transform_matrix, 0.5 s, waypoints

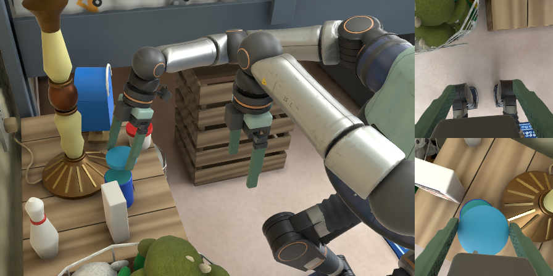R 605 -245 136, 35 13 -93, 37 -93 0, 70. L 410 -25 265, 0 0 -100, 0 -100 0, 80. Camera 684 476 805, -28 -71 -65, -95 32 6
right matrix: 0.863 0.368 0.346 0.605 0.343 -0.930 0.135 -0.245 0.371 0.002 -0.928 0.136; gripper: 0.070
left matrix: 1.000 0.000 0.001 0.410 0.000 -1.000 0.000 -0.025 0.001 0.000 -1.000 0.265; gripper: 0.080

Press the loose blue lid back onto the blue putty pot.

right matrix: 0.841 0.419 0.343 0.618 0.388 -0.908 0.158 -0.229 0.378 0.000 -0.926 0.136; gripper: 0.064
left matrix: 1.000 0.000 0.000 0.410 0.000 -1.000 -0.001 -0.025 0.000 0.001 -1.000 0.265
